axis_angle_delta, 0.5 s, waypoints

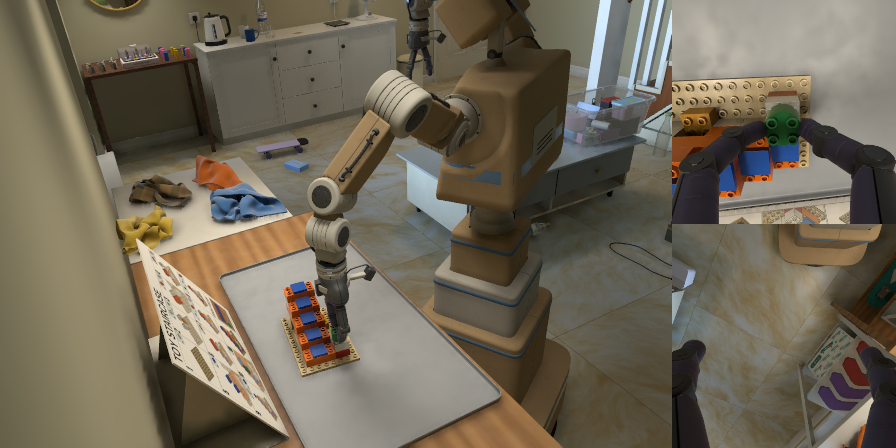R 349 -213 352, 0 0 -100, 0 100 0, 126, tips 0 -74 146, 0 74 147. L 79 661 74, 0 0 -100, -81 59 0, 25, tips 0 20 145, 0 -21 146. Base. Camera -459 1321 814, 54 -68 -50, -81 -58 -8

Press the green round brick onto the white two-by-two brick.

right position: 0.0 -0.1 0.0; thumb: 0.0 0.0 0.0; index: 0.0 0.0 0.0
left position: 0.0 -0.1 -1.0; gripper: 1.0; thumb: 0.0 -2.7 -1.3; index: 0.0 3.9 -2.1
base: 0.0 0.0 0.0
